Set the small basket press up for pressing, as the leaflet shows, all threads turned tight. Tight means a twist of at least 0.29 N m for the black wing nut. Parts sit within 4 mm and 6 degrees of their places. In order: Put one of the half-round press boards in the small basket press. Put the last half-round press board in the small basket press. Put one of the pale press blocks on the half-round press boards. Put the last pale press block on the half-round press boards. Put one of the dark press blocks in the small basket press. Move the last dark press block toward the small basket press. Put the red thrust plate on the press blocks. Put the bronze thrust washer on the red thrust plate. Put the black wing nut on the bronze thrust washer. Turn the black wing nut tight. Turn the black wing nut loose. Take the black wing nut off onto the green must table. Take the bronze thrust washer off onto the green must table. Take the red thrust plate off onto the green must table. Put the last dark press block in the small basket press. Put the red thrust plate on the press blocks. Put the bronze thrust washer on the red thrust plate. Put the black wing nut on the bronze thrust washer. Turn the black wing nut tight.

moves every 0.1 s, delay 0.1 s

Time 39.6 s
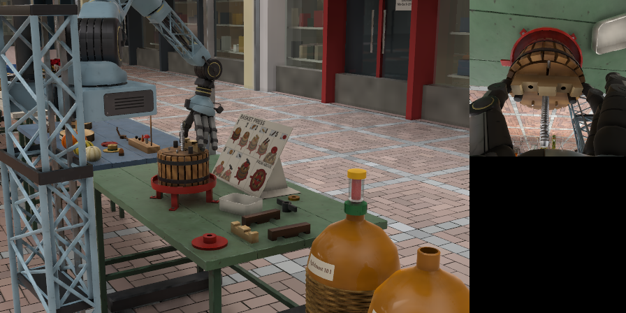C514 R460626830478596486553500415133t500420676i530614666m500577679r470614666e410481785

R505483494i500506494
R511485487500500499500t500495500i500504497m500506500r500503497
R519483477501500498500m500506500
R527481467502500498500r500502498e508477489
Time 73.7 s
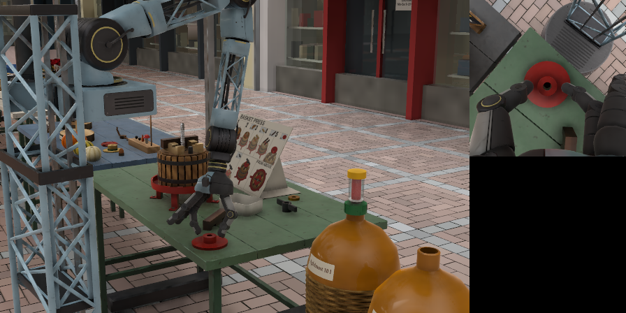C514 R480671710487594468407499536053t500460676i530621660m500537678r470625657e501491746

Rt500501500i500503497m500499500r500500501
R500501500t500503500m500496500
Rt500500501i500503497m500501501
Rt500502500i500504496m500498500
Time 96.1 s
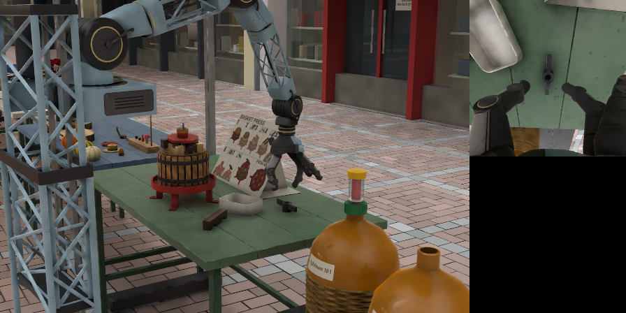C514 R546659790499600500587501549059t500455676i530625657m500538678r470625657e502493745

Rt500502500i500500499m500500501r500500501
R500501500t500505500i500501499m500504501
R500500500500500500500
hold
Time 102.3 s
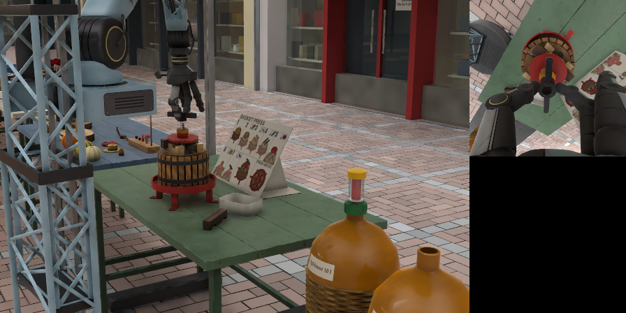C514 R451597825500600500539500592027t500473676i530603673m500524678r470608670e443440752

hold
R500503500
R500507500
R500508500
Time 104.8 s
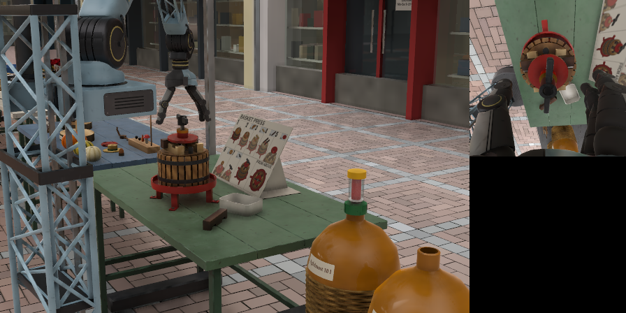C514 R451601825499600500593500537149t500412678i530591678m500584680r470591678e433441757

R502500502t500495498m500504499
R510501512t500498499
R520502523
R527502533
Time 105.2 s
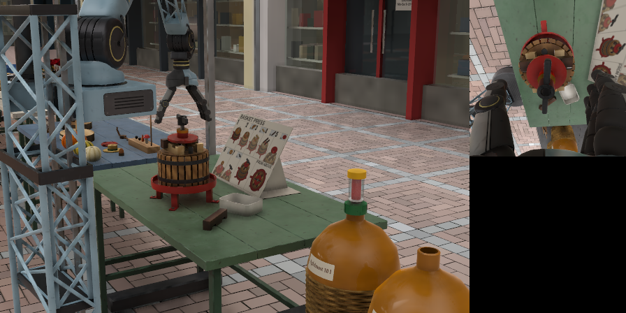C514 R453601829500600500593500537152t500407676i530591678m500590678r470591678e435445759

R531501537
R537501531
R543501521500500499500
R546500502
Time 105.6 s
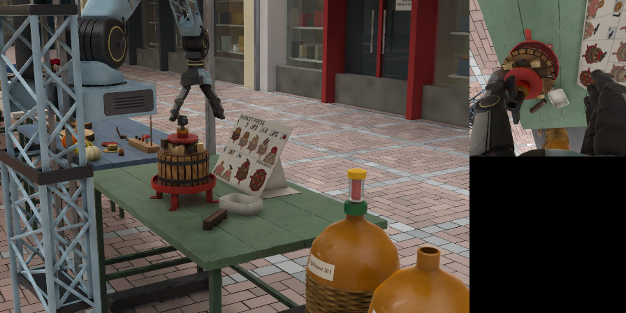C514 R466602841499600499593501537152t500406675i530591678m500590678r470591678e441452764

R542500483
R528500465501500500500t500502501
R510500456e512480478
R487500457t500502501
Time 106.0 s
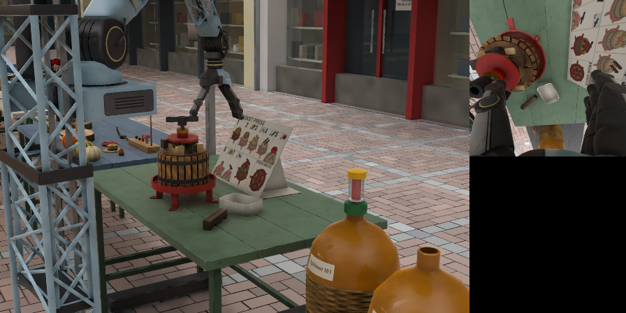C514 R483602834500600500593501537152t500407676i530591678m500591678r470591678e451451758

R469500466t500501500
R457500486
R455500506t500498499
R465501527
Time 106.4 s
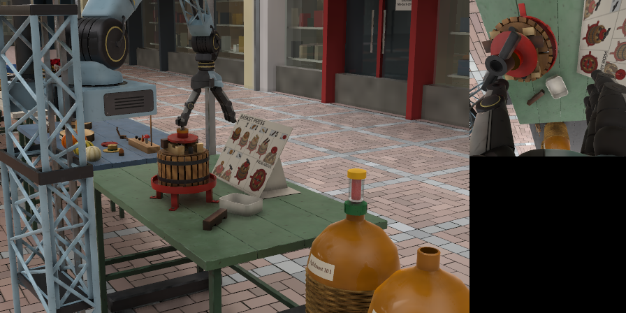C514 R469602823500600501593500537152t500410677i530591678m500591678r470591678e442444756

R480501540t500496499
R501501544t500497499
R521501539t500498499
R538501523
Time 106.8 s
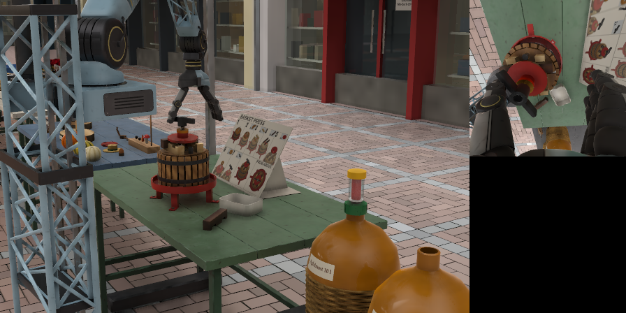C514 R463603837500600499593500538152t500405675i530591678m500591678r470591678e439450762

R546501505t500501500
R542501482t500502501
R530501465t500503501
R509499456
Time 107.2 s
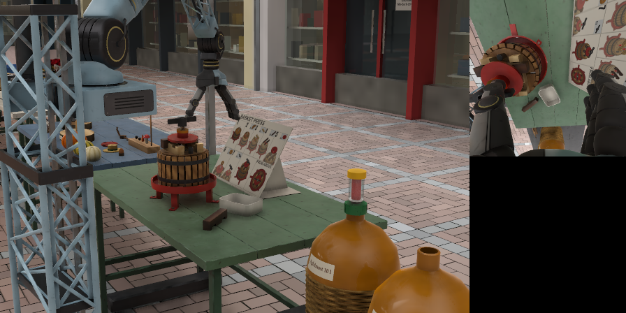C514 R480603841499600499593501537152t500405675i530591678m500591678r470591678e449455763

R488499456t500502501
R469500468
R458501485
R456501507
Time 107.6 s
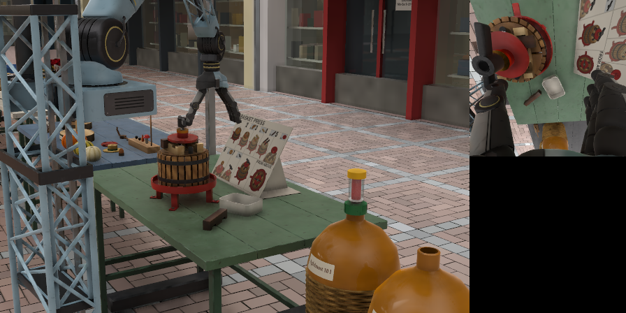C514 R474603823500600501593500537152t500409677i530591678m500591678r470591678e445445756

R463501526t500498499
R481501540
R500501545t500498499
R522500538t500499499
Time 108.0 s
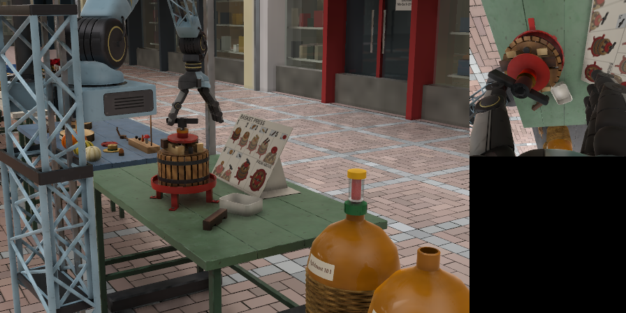C514 R462604832500600500593500538152t500408676i530591678m500591678r470591678e439448761

R538501524
R545501503
R542501483t500501501
R528500466
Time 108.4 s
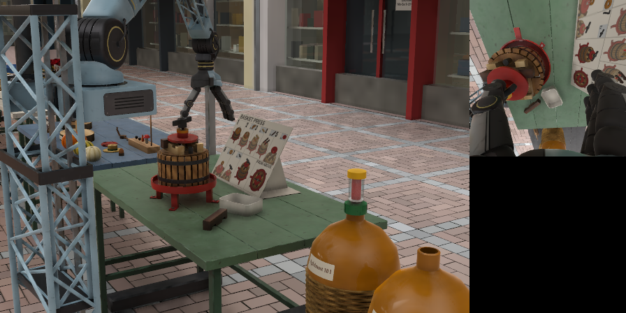C514 R478604842500600499593501537152t500406675i530591678m500591678r470591678e448456764

R511499455t500502501
R488500457t500502501
R470500467
R458500486
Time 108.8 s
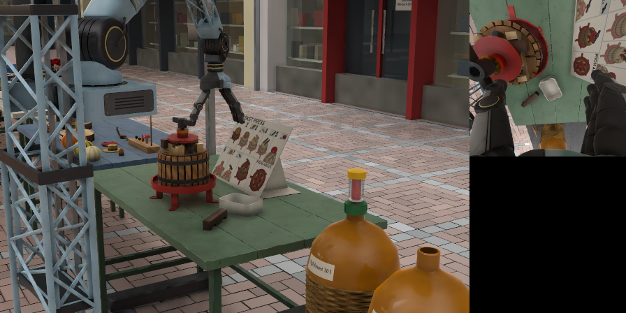C514 R481604827500600500593500537152t500408676i530591678m500591678r470591678e450449758

R455500505
R464501526t500498499
R479502540t500497499
R501501544e502523518
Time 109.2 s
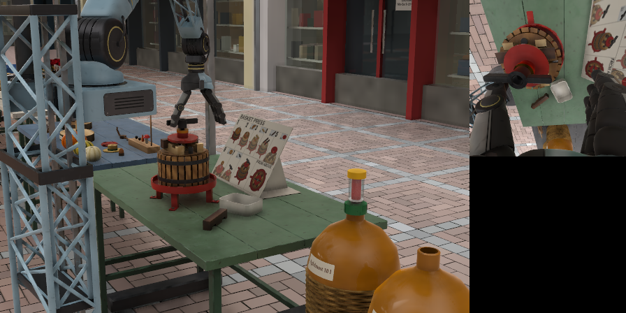C514 R463605830500600500593500538152t500408676i530591678m500591678r470591678e439449762

R521501539
R538500523
R545501505
R541501483t500503501
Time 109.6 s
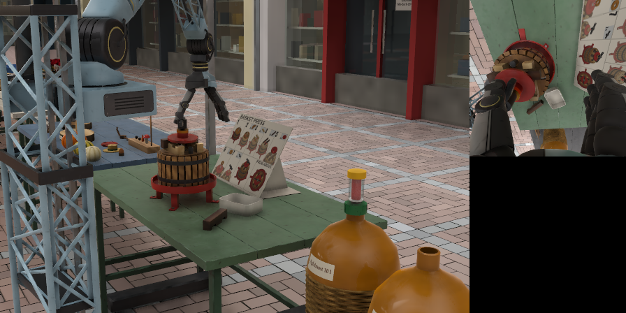C514 R473605843500600499593501537152t500405675i530591678m500591678r470591678e446457765

R530500466
R510499456t500503501
R489500456
R469500468
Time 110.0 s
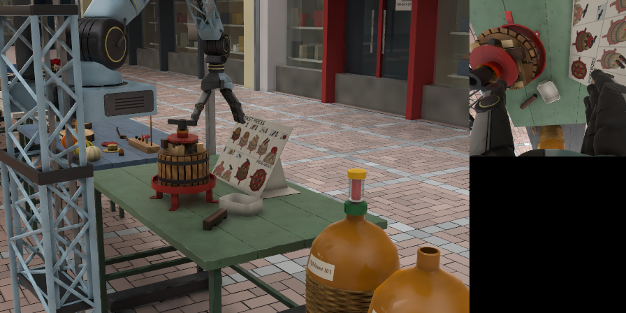C514 R482605829500600500593500537152t500409676i530591678m500591678r470591678e450450758

R458500485
R456501507t500498499
R462501525t500497499
R477501534
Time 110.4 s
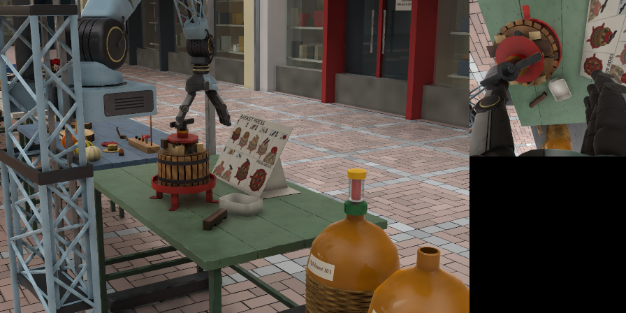C514 R467605824500600501593500537152t500410677i530591678m500591678r470591678e443446758

R493500535t500497499
R505500528
R510500520
R509501513
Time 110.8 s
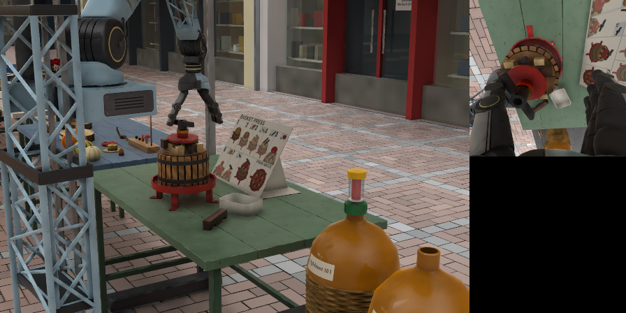C514 R463606839500600499593501538152t500404675i530591678m500591678r470591678e439453765

R508500510t500504502
R506500506t500507503
Rt500509504
Rt500511505
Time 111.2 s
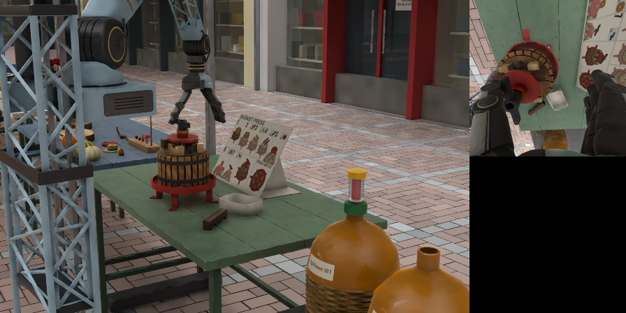C514 R464606842499600499592501539152t500400672i530591678m500591678r470591678e440455766

Rt500512505
Rt500512505
Rt500513506
Rt500512505
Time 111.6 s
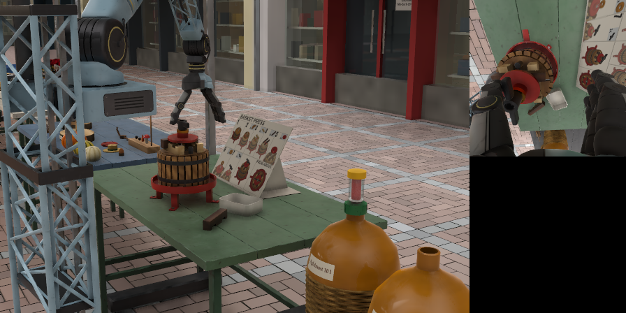C514 R464606842499600500592501538152t500404674i530591678m500591678r470591678e440455766

R498499496t500512505
R493498491t500512505
R491491489t500510505
R492481491
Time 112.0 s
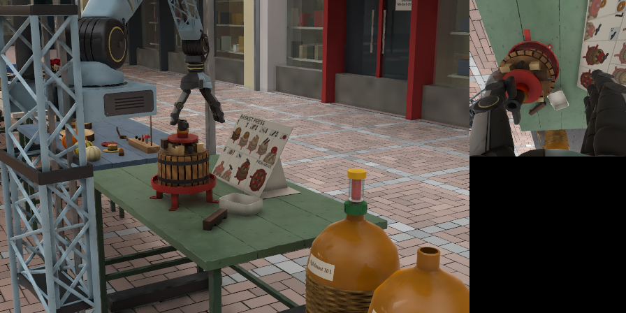C514 R463605840500600500593501538152t500411677i530591678m500591678r470591678e439453765

R494468495t500496499
R496457499t500493497
R498453500t500492497
R498455500
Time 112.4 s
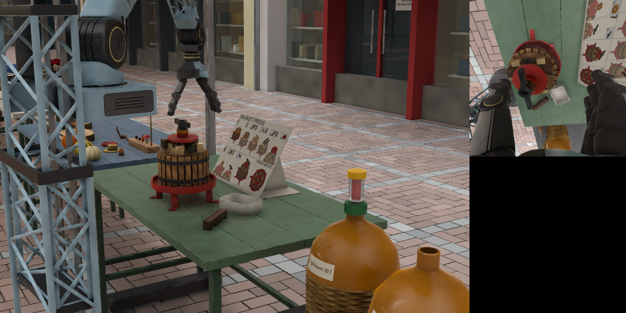C514 R460593838500600500593500537152t500412678i530591678m500591678r470591678e436444758

R498464501
R499475501t500500499
R500487501
hold
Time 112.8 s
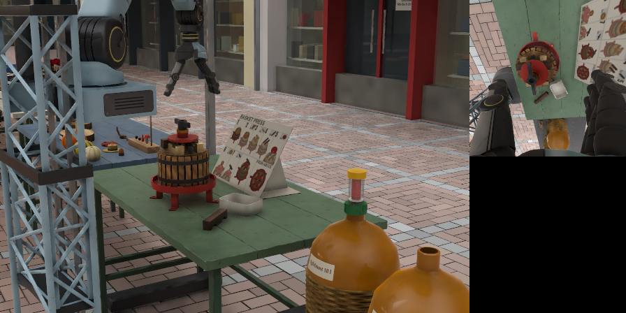C514 R459576838500600500593500537152t500408677i530591678m500591678r470591678e433436751

R500500500
hold
R500500499
R501507495
R502516489
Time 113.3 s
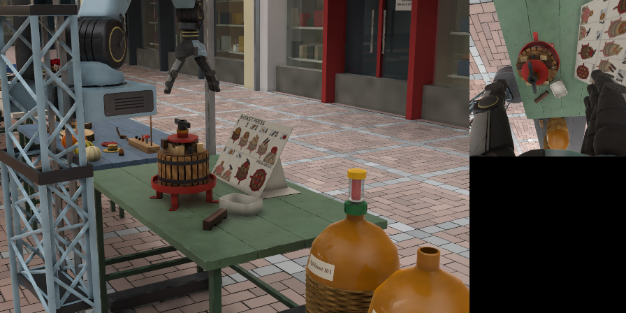C514 R459576838500600500593500537152t500408676i530591678m500591678r470591678e433437751

R503529481
R504539475
R506543475
R509542478
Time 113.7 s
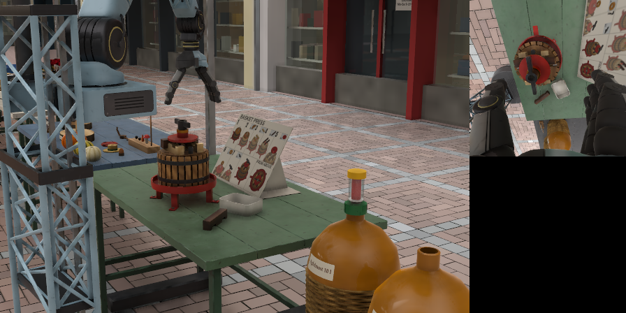C514 R461590830500600500593500538152t500407676i530591678m500591678r470591678e436440754

R513537483
R516531488
R518519491
R518507494
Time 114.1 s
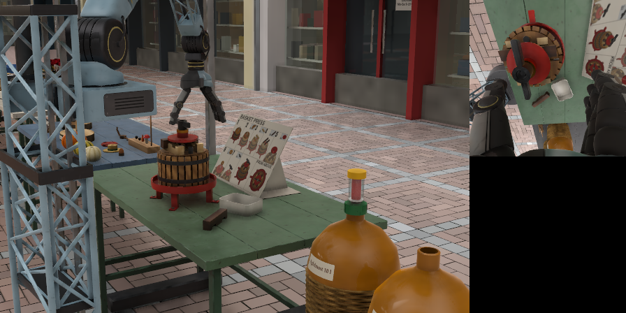C514 R467605823500600500593501537152t500407676i530591678m500591678r470591678e443446757

R518501496
R518500499
R518500503
R518499505
